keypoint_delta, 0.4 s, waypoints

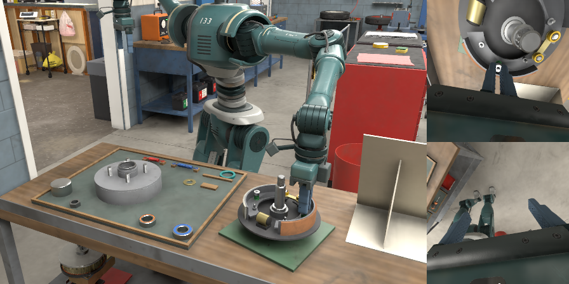R -358 258 1602, 0 100 -1, -51 0 86, 110. L 208 480 763, 0 100 -1, 50 1 86, 10. Base. Camera 1444, 0 39 92, 100 0 0

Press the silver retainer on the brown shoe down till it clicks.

R501498495499501502499500502 L499462499504500506499501499 B500500500
